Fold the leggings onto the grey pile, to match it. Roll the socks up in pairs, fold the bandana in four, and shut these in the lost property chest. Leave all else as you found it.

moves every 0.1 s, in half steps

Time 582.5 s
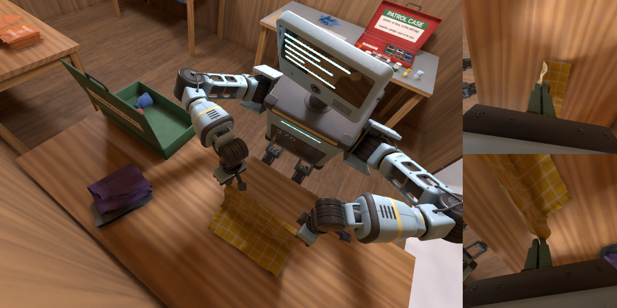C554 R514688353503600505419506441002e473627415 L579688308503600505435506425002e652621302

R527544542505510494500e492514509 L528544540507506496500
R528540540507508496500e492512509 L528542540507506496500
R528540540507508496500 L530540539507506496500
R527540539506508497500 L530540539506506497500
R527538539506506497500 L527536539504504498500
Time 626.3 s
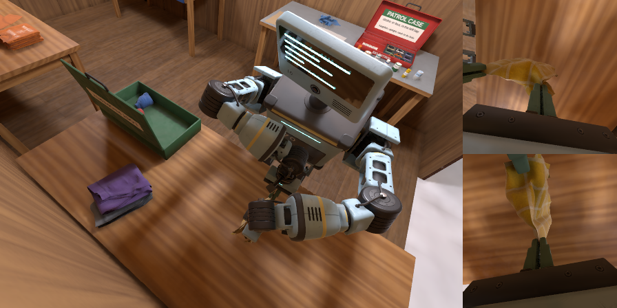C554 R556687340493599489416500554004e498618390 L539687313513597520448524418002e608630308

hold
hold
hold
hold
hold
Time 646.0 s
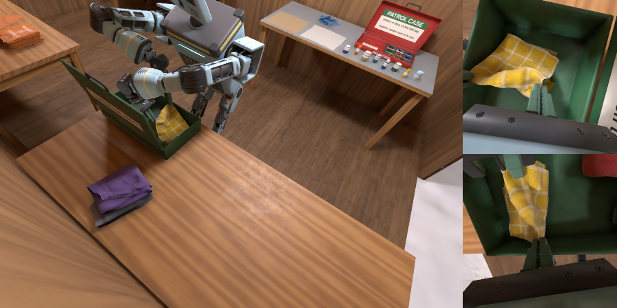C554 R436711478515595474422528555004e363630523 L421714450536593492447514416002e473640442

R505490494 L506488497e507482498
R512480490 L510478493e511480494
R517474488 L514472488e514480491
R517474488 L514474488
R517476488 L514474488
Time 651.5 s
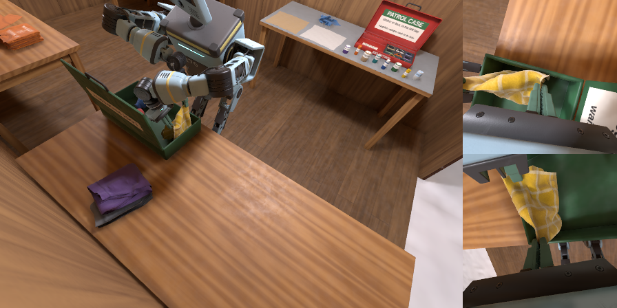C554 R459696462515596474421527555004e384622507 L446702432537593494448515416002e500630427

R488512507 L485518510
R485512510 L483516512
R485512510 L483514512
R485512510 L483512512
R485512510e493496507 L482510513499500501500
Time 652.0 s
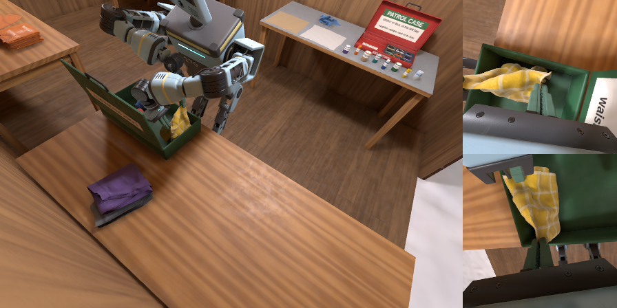C554 R455699464515596474421527555004e381624509 L442706435537593494448515416002e495632429

R486512512501500501500e495496506 L481510512500500503500
R486510512 L479510513
R483512512 L479510513500500503500
R482510511 L479508513
R482510513 L481508515500502503500
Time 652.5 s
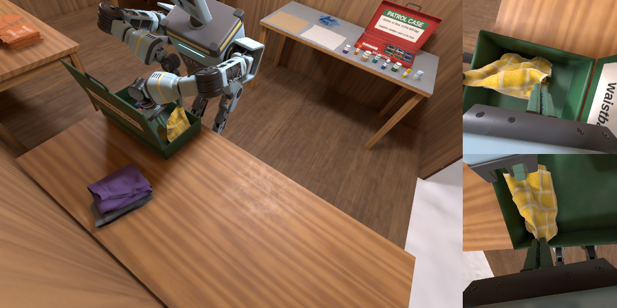C554 R451702467514596475421526555004e378624511 L436709439535594494448514416002e490634431

R484512515501500501500 L479508516
R482514513 L478508515
R482514513 L478510515500500503500
R482514513501500501500 L478512515
R481514512 L478512515502500504500
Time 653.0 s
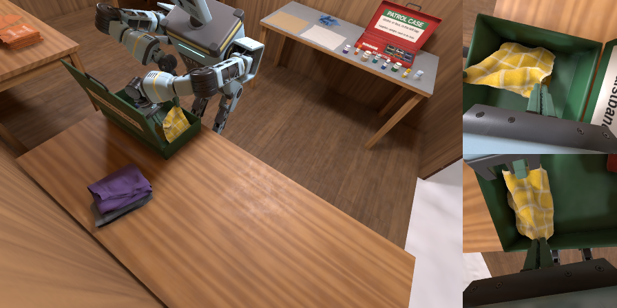C554 R446706471513596476421525556004e374625513 L430711443533594494447513416002e485636433

R479516513501500501500 L478512515
R481516515501500501500 L478512515500500503500
R479516513500500503500e492500509 L475512518499502504500
R481518515500500503500e493500507 L476512516500502506500
R479518516503500503500 L476512516502500504500
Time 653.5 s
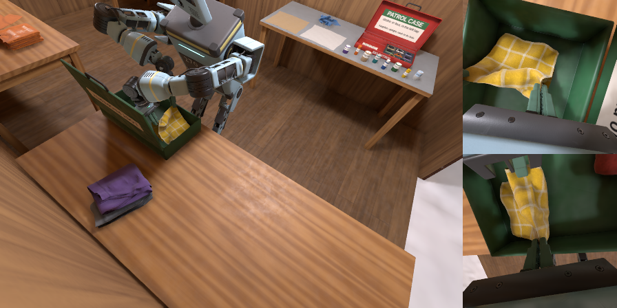C554 R441710475511597476420523556004e370626516 L424714447529595494446511417002e480639436

R478518515 L476512516502500504500
R476522516501500501500 L475516518
R479520516501500501500 L475514518500500503500
R478520515 L475514518500500503500
R479520513501500501500 L476514516502500504500
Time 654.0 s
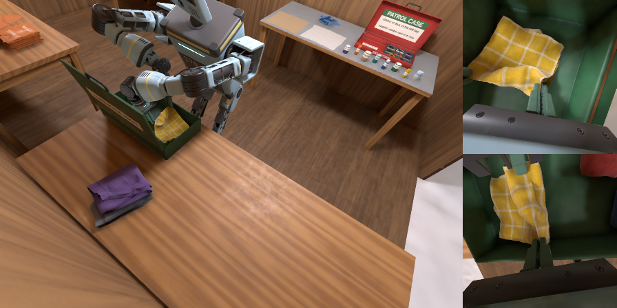C554 R435716479510597478420521556004e366629519 L417718452527596495446511417002e475642440

R486512509 L485510510
hold
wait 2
R500500500
hold
hold
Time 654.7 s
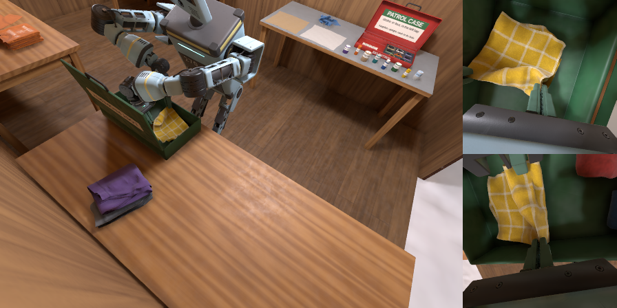C554 R433717480510597478420521556004e365630520 L416719452526596495445511417002e474643441

R497504503501500501500 L497502503499502501500
R493506504 L493504504
R492508506 L490506507
R492506506 L490506507
R492506506501500501500 L490506507499500501500
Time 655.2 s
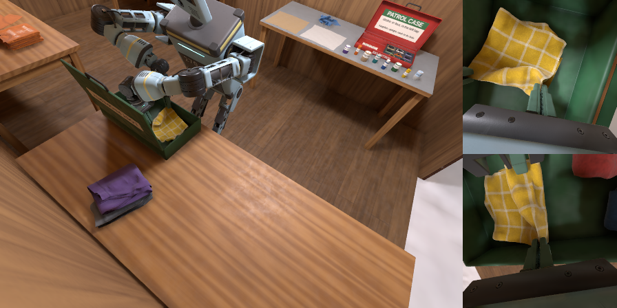C554 R432718481509597479420520556004e364631521 L414720454525597495445510417002e472644442

R492508506 L492504506
R492508506501500501500 L492506506500500503500
R492508506e501498501 L492506506
R493506504501500501500 L492506506
R493506504 L492506506
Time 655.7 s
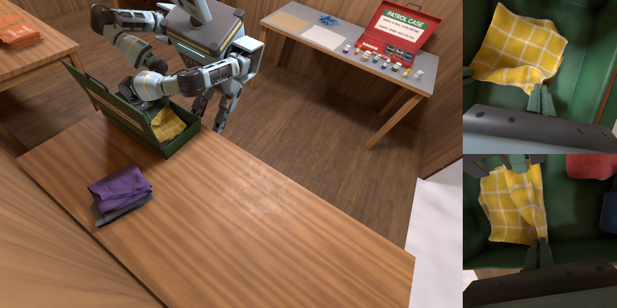C554 R430720482508598480419518556004e364631521 L412722455524597494445509417002e471645443

R492506506501500501500 L492506506499502501500
R492508506 L492506506
R493508504501500501500 L492504506500500503500
R495508506 L492504506500500503500
R493506504501500501500 L492506506
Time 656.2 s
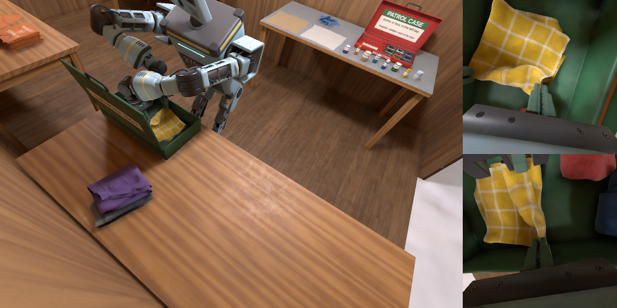C554 R428722483507598481419517557004e363632522 L410723457522597494444508418002e469646445

R492506506 L490506507499500501500
R492508506501500501500 L490506507
R492508506 L492506506500500503500
R492508506501500501500 L493506504
R493508504 L492506506500502503500
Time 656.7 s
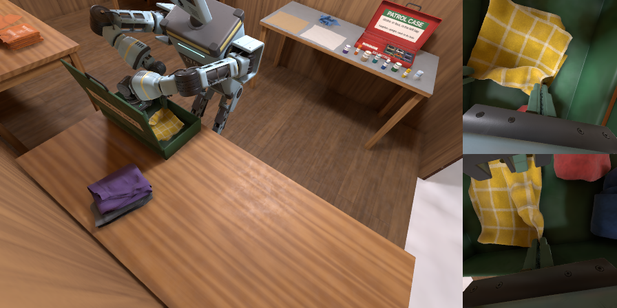C554 R426724485506598482419515557004e361633523 L408725458521598493444506417002e468648446

R493508504501500501500 L490506507
R492506506501500501500 L492506506
R492506506501500501500 L492506506499500501500
R493508504501500501500 L492506506
R493508504501500501500 L492504506500500503500
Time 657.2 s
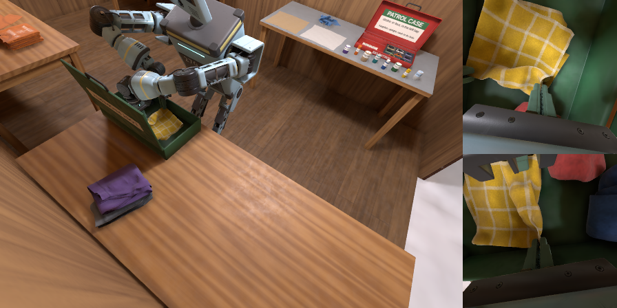C554 R424726486505599484419513557004e361634524 L405726460519598493443505418002e466649448

R492508506501500501500 L492506506
R492508506501500501500 L492506506
R493508504501500501500 L490506507499500501500
R493506504503500500500 L490504507
R493506504503500500500 L492506506500500503500
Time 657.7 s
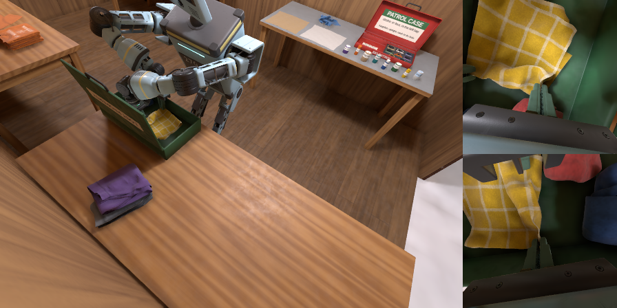C554 R422728488504599485419512557004e360635524 L403728462518598492443504418002e464650450

R492508506501500501500 L492506506
R493508504501500501500 L492506506500500503500
R496506504501500501500 L495504506
R497502503
hold
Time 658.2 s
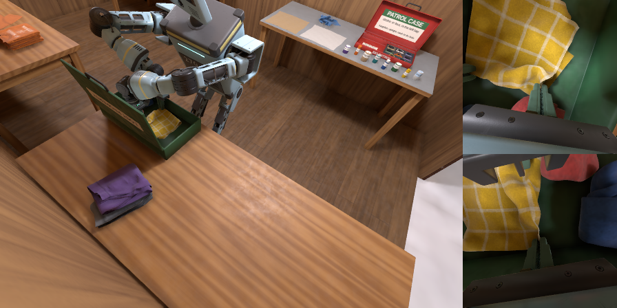C554 R420730489503599487419510557004e359636525 L401729463516598493443503418002e464651451

hold
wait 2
L500500500500502500510
L499500499499502501505
L499500499497500503504
L499500499496500504500
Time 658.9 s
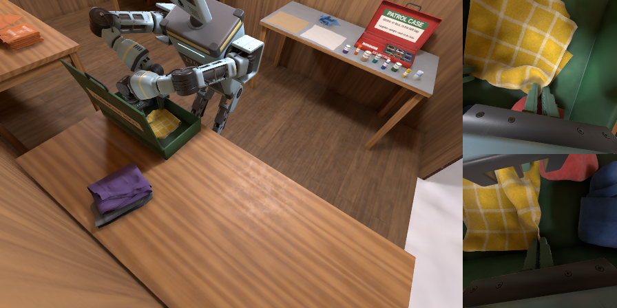C554 R420730489503599487419510557004e359636525 L401729463515598491443501418010e464651451

L498500496497500506505
L498500496499500504500
L497500494497502503500
L496500493496502504500
L494498492495504509500
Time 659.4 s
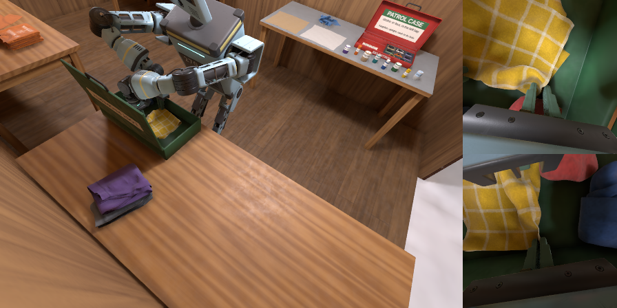C554 R420730489503599487419510557004e359636525 L400729462510599488442496419015e465650450

L494498489495504509500
L491496486493504507503
L491496486493504507500e500484500
Re504494496 L491496486493504510500e504484496
L494494489493504510500
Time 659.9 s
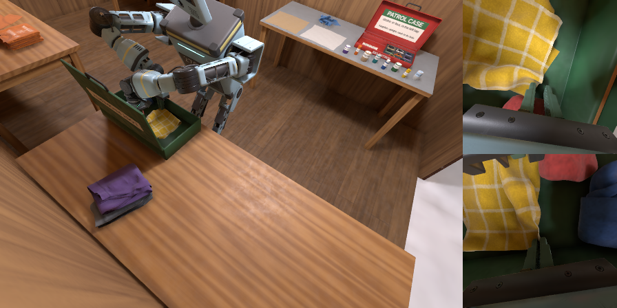C554 R420730489503599487419510557004e359635525 L398728458501598482439486422018e466646448

L497492492495504509500
L500490494497506506500
L501484496500506503503
L504476496501508501500
L507470496503510500500
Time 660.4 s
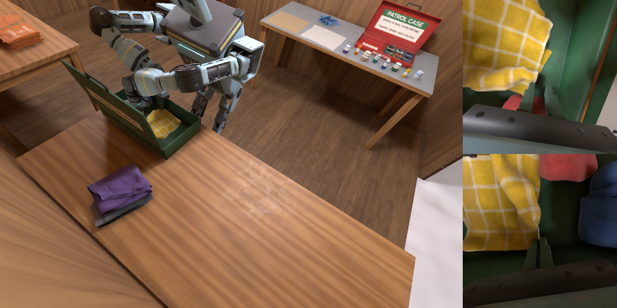C554 R420730489503599487419510557004e360635525 L399723457496598480435483426021e469643446

L510470495501510499500
L510470495501510499503
L510474495503516500500
L511478494504522498500
L514478497506526497500
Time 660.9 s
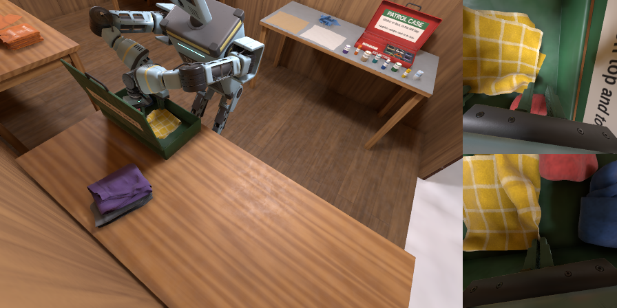C554 R420730489503599487419510557004e360635525 L402716455495599484424485436024e473638442

L515478495505526494504
L518478495505526494500
L521480495504526496500
L522480494506526497500
L525480493506526497504
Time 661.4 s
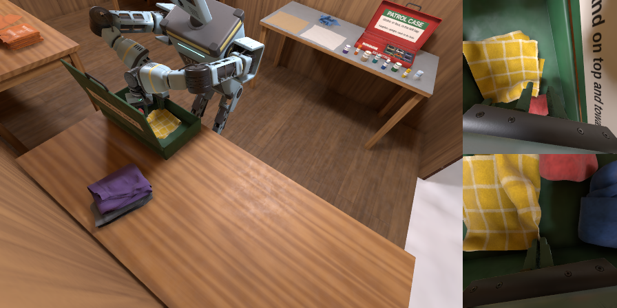C554 R420730489503599487419510557004e360635525 L407710454495599490411491456032e479636437

L525480493504526496500
L528480493504526496500
L530482495505526494500
L532482492507526496503
L532484492506526497500
